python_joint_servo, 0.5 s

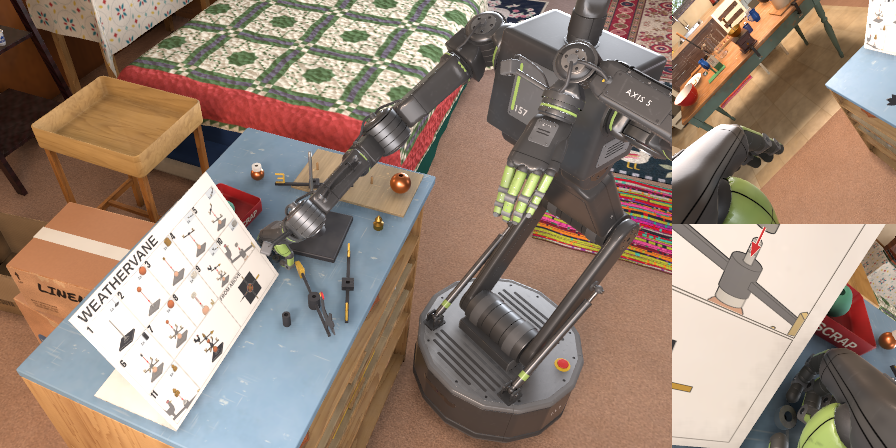R joints 59 6 -49 33 8 -89 101, 626 -253 -4, -2 1 -100, 19 -98 -2, 18, tips 17 24 106, 17 70 107, 6 44 74, -10 40 66, -21 39 60. L joints 125 49 -88 128 89 -102 94, 383 180 389, 0 0 -100, -95 -31 0, 96, tips 15 12 123, 21 -106 124, 4 -106 125, -13 -107 122, -28 -104 102. Torso joints 428. Base. Camera 1077 639 1059, -42 -59 -69, -81 58 -1
right.servo_j([1.024, 0.106, -0.859, 0.579, 0.142, -1.546, 1.765])
right.gripper.move(0.018)
right.move_thumb(0.017, 0.024, 0.106)
right.move_index(0.017, 0.070, 0.107)
right.move_middle(0.006, 0.044, 0.074)
right.move_ring(-0.010, 0.040, 0.066)
right.move_little(-0.021, 0.039, 0.060)
left.servo_j([2.187, 0.855, -1.531, 2.242, 1.553, -1.786, 1.642])
left.gripper.move(0.096)
left.move_thumb(0.015, 0.012, 0.123)
left.move_index(0.021, -0.106, 0.124)
left.move_middle(0.004, -0.106, 0.125)
left.move_ring(-0.013, -0.107, 0.122)
left.move_little(-0.028, -0.104, 0.102)
torso.move(0.428)
base.move(0.000, 0.000, 0.000)

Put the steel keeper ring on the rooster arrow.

right.servo_j([1.028, 0.087, -0.877, 0.549, 0.119, -1.540, 1.781])
right.gripper.move(0.009)
right.move_thumb(0.018, 0.029, 0.106)
right.move_index(0.017, 0.062, 0.107)
right.move_middle(0.006, 0.043, 0.074)
right.move_ring(-0.010, 0.040, 0.067)
left.servo_j([2.186, 0.853, -1.531, 2.241, 1.552, -1.786, 1.641])
